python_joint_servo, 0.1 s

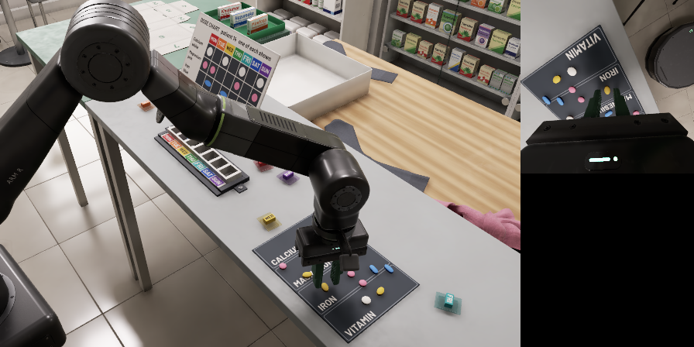R joints 35 57 60 0 63 86, 544 -413 33, 0 0 -100, -86 52 0, 22. Torso joints 461. Base. Camera 80 -722 729, 54 55 -64, 71 -70 -1
arm.servo_j([0.604, 0.997, 1.047, 0.001, 1.099, 1.509])
arm.gripper.move(0.022)
torso.move(0.461)
base.move(0.000, 0.000, 0.000)

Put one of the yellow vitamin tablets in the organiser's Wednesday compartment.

arm.servo_j([0.603, 1.011, 1.056, 0.002, 1.075, 1.508])
